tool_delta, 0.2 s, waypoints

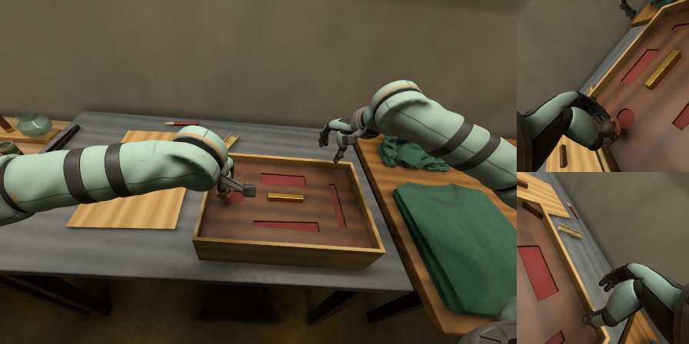R 209 354 416, 1 100 1, -32 0 95, 50, tips 13 8 105, 18 70 106, 3 70 106. L -48 388 304, 0 100 -2, -11 -2 -99, 23, tips 13 -22 104, 18 -57 105, 4 -59 105. Base. Head -19 35. Camera 524, 5 73 68, 100 -7 0

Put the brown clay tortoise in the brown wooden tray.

R500500500500500500501t500500500i500500500m500500500 L519484520501500493485t502488497i500508498m500504499 B500500500 E500500
